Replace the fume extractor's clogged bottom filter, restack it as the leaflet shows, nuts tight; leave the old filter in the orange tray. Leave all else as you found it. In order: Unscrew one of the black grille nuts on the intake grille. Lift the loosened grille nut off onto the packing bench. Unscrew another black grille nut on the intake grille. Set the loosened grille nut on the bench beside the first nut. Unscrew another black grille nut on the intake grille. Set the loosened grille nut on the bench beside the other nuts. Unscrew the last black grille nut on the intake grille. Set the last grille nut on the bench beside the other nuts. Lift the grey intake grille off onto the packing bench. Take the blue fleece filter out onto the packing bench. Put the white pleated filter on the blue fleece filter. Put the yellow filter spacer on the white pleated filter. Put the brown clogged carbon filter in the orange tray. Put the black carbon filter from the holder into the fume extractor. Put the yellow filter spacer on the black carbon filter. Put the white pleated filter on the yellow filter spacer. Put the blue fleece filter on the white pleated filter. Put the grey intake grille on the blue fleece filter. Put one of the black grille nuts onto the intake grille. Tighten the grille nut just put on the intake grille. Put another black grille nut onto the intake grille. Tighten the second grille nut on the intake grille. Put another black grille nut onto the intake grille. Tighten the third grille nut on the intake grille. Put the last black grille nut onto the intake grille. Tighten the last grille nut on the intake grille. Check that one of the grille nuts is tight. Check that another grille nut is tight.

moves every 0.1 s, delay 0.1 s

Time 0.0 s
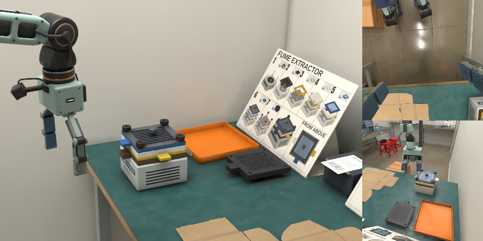C523 R439642530500600500444501583138e373558472

hold
B501501500
B503504499
B506507497
B509511496
B512515495
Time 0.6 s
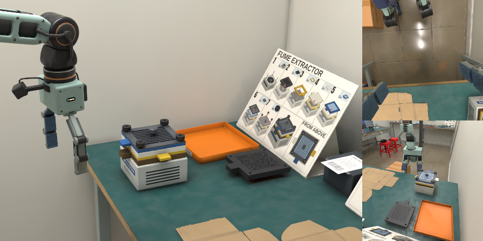C523 R439642531500600500444500583138e374558474

B515519494
B517522493
B519524492
B522527491
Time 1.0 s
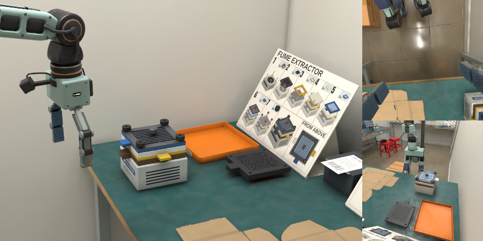C523 R441642540500600500446500584138e375558484

B524529491
B526532490
B527534489
B528536488
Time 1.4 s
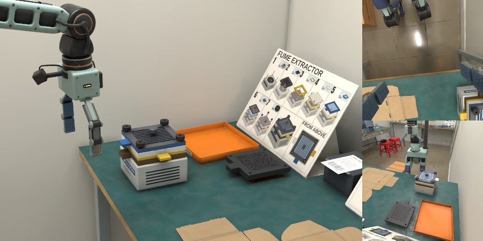C523 R445642554500600500448500585138e377558499

B529537488
B530537487
B531537487
B531538488
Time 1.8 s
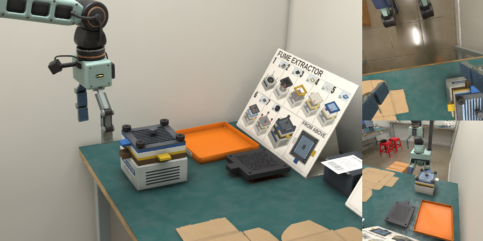C523 R450642571500600500451500587138e380558519

B530537488
B530537488
B528535488
B527534489
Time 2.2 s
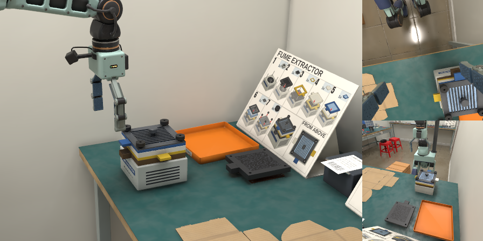C523 R456642589500600500455500589138e384558540

B527533489
B525531490
B523529490
B521526491
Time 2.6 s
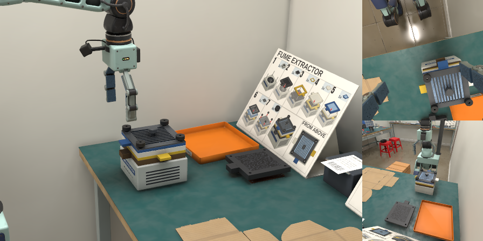C523 R462642604500600500458500591138e389558557

B518523492
B516520494
B514517495
B511514495
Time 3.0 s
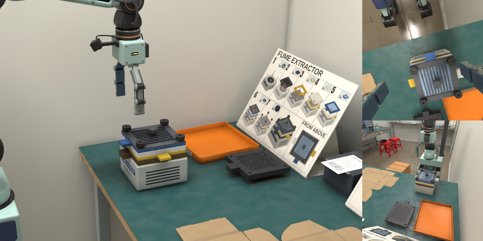C523 R467642615500600499460501592138e392558570

B508510496
B505506498
hold
hold
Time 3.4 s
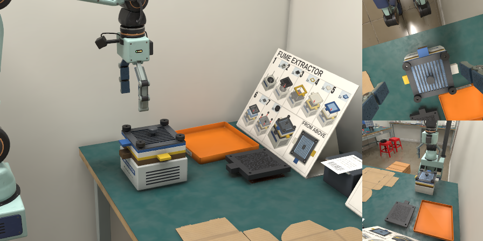C523 R469642620500600499461501592138e394558576

hold
R500498500
R500493500e500493500
R500485500e500484500
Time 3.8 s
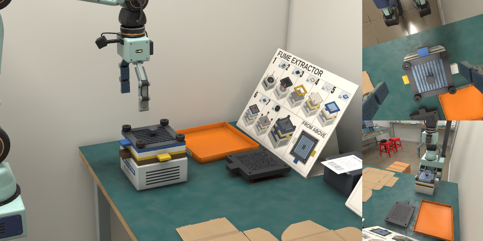C523 R469642619500600500461501592138e394558575

R500478500e500479500
R500474500e500479500
R500476500e500480500
R500481500e500481500
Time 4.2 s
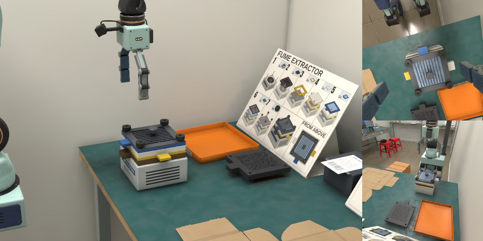C523 R469633619500600500461500592138e393550575

R500481500e500480500
R500481500e500480500
R500482500e501480500
R500489500e501482501
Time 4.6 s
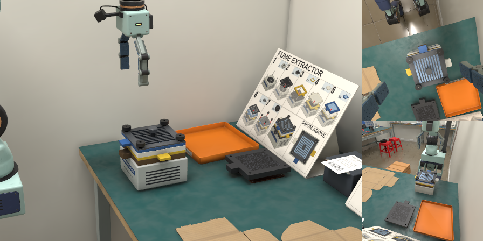C523 R469624619500600500461500592138e393542575

hold
hold
hold
hold
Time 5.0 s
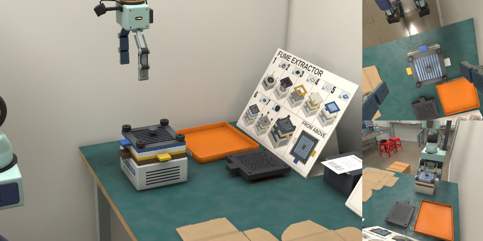C523 R469621620500600499461501592138e394537576

R500499500
R504503500
R514513501
R525523501
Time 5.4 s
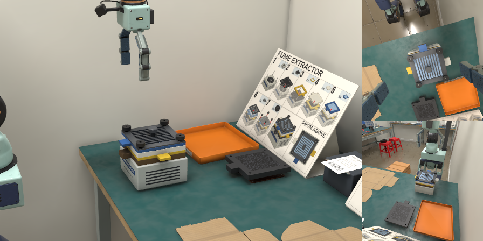C523 R470622619500600500461500592138e394537576

R534531502
R537535502
R537540502
R531538501
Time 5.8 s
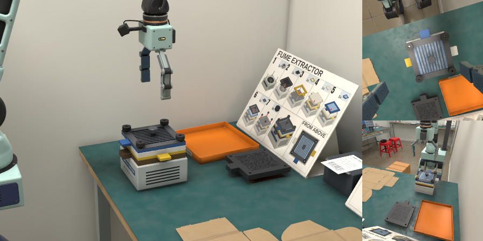C523 R485636620499600499461500592138e407541583

R522534501
R511524500
R504512500
hold
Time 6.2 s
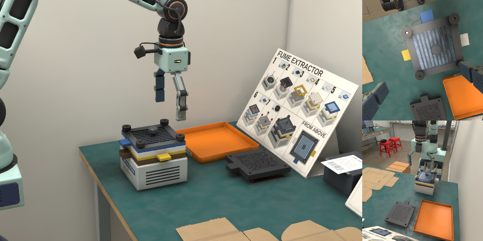C523 R493649620499600500461500592138e418546588

hold
hold
R501500500500521500460
R503499500500543500460
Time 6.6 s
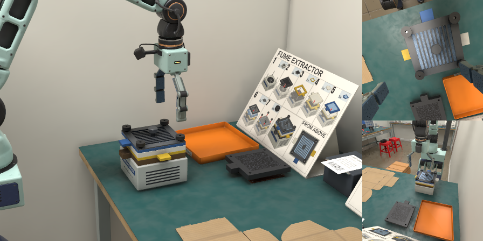C523 R493649620500600500464500593138e418546588

R504500500500551500460
R504502500500551500460
R504503500500551500460
R503503499500551500460
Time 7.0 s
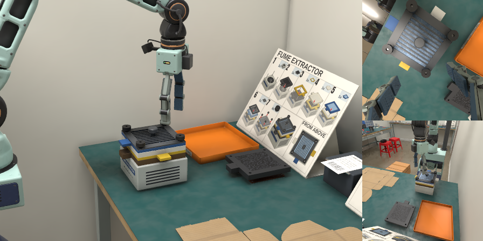C523 R495650620500600500540500592091e418547591

R503503499500551500463
R503503500500550500500
R504503500500551500500
R504503500500552500500
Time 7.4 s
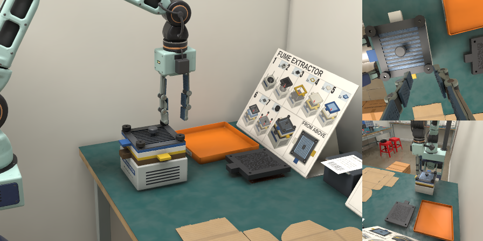C523 R496651620499600500593501537046e418548595

R503503499500551500500
R503503500500551500500
R503504500500551500500
R504504500500549500500
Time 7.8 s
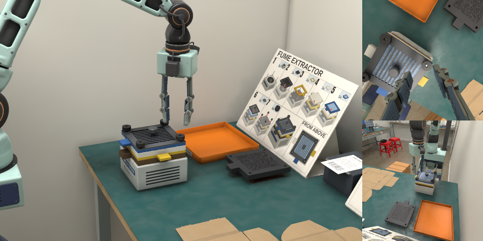C523 R497653620499600500592501461046e418550599

R505507499500536500500
R506511499500520500500
R504511500500508499500
R501509500
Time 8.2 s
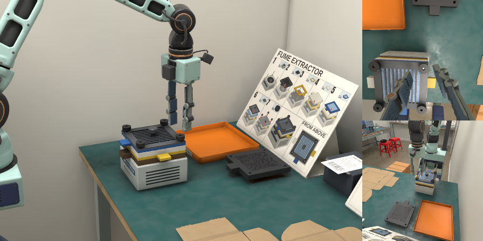C523 R500657619500600500565501424046e420552603

hold
R500501500
hold
hold
R500508499
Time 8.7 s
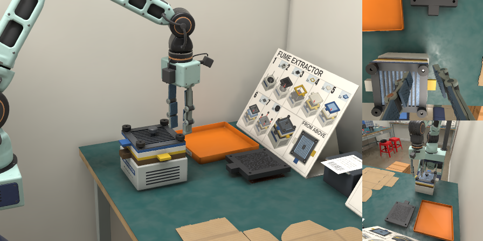C523 R500658620500600500564500424046e420553604

R500514499
R500514500
R500510500
R500505500
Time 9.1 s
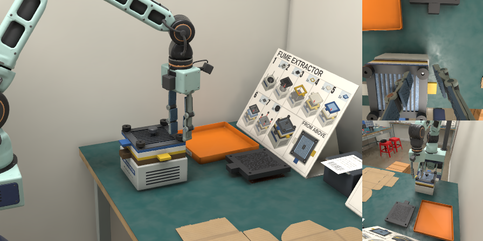C523 R500663619500600500565500424046e421554605

hold
hold
R500500500500500500468
hold
hold
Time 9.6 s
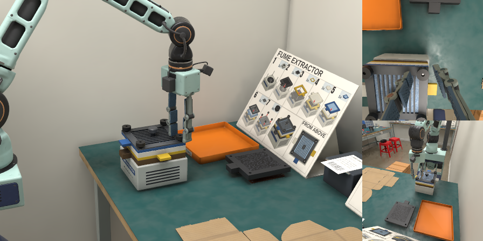C523 R500664619500600500565500424044e422554605

hold
hold
R500500500
hold
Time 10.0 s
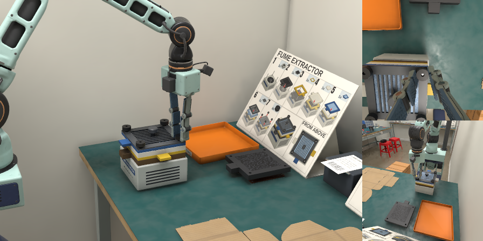C523 R500664619500600500565500424024e422554605

hold
R500500500500488500500
R500500500500466500500
R500500500500451500500
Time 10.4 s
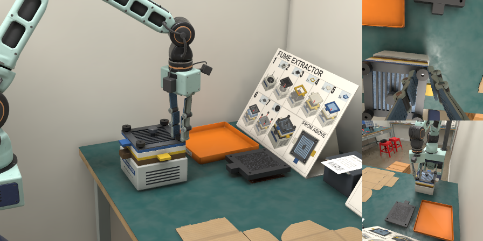C523 R500664619500600500575500434023e422554605

R500500500500445500500
R500500500500444500500
R500500500500446500500
R500500500500446500500
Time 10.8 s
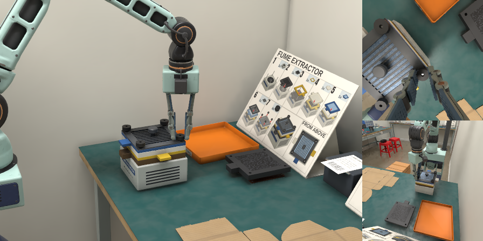C523 R500664619500600500600500510023e424553600

R500500500500444500500
R500500499500446500500
R500500499500446500500
R500500499500446500500
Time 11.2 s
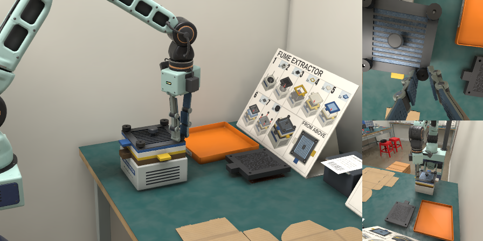C523 R500664619500600500558500581023e426552594

R500500499500446500500
R500500499500445500500
R500500499500445500500
R500501499500445500500
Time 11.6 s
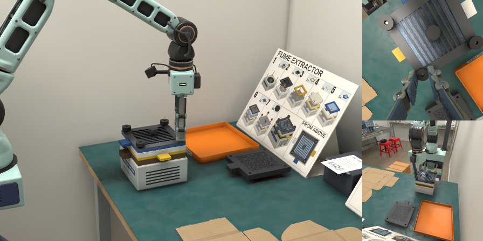C523 R500664620500600500479500598023e428552590

R500501499500445500500
R500501499500445500500
R500501499500446500500
R500501498500446500500
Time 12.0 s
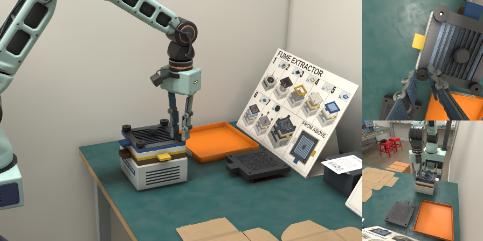C523 R500664620500600500413500550023e430552585

R500501498500445501500
R500501498500445501500
R500501498500445500500
R500501498500445500500
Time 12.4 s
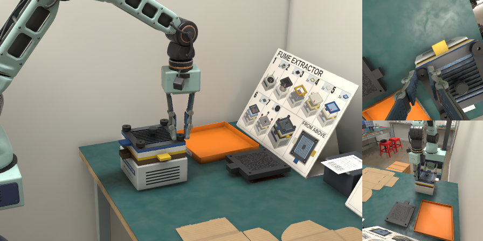C523 R500664620500600500405500469023e433553580

R500501498500446501500
R500502498500445501500
R500502498500446500500
R499502498500445500500
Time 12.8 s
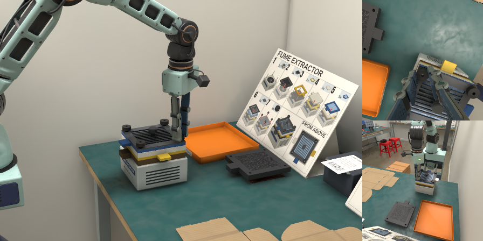C523 R500663620500600500459500409023e435554575

R499502498500445500500
R499502498500458500500
R500502498500480500500
hold
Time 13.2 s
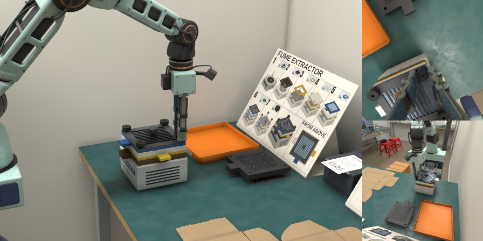C523 R500663620500600500527500404023e438556569

R500502498500500501500
hold
hold
R500500500500500500500
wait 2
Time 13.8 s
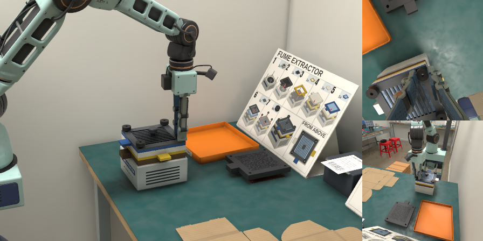C523 R500663620500600500529501404023e438556569

hold
R500501499500524500512
R500502498500547500500
R500502498499555500500
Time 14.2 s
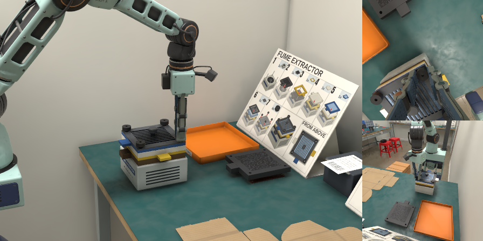C523 R500663620500600501505501400026e438555570

R500500500500555500500
R500499502500555500500
R500499501500555500500
R500500501500555500500
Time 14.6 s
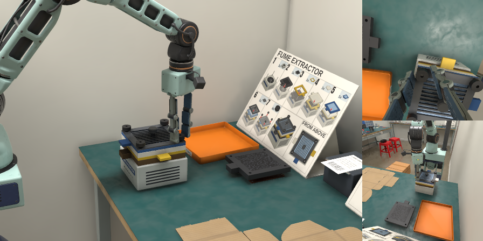C523 R500664619500600501428500430035e435554576

R499500500500554500500
R500500500499554500500
R500500500499554500500
R500500501500555500500
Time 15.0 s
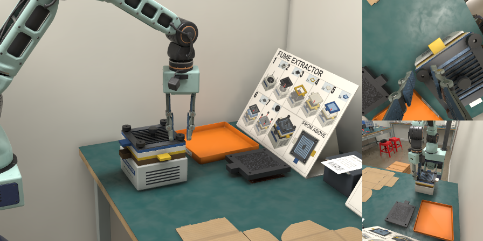C523 R500664619500600500400500506035e432552581

R500499500500555500500
R500499500500555500500
R500500500500554500500
R500500500500554500500
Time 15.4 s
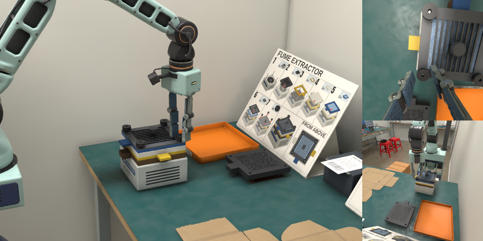C523 R500664619500600500437500578035e430552586

R500500500500556500500
R500500500500555500500
R500500500500554500500
R500500500500555500500
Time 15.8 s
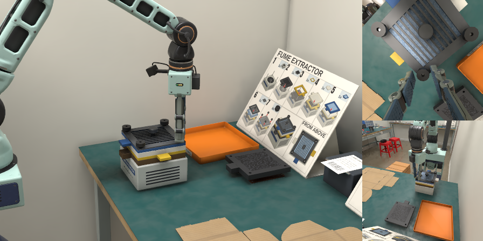C523 R500664619500600500517500599035e428552591

R500500501500554500500
R500500501500555500500
R500500500500555500500
R500500500500554500500
